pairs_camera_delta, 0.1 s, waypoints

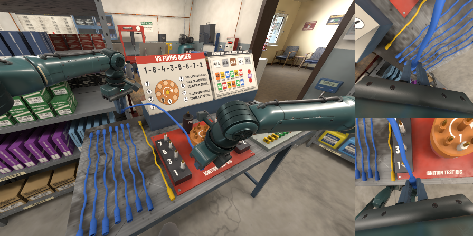R 74 142 392, -19 66 73, 81 -32 50, 14. L -250 -38 552, -14 77 62, -50 49 -72, 14. Base. Camera 1342, 0 -83 -55

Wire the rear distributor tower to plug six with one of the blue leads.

R: position x=+34 y=-18 z=+11 rotation rx=+3.4 ry=-3.1 rz=+1.0 grip=-14 | L: position x=+21 y=+7 z=-6 rotation rx=-2.1 ry=-5.0 rz=-7.9 grip=-14 | base forward=+0 left=+0 turn_left=+0.0
